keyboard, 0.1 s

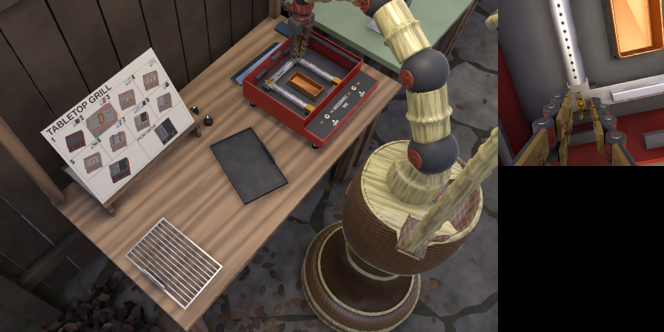R 184 1308 1263, 0 100 0, -77 0 -64, 22. Base. Camera 2218, 0 87 50, 100 0 0

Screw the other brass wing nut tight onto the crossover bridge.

> r3
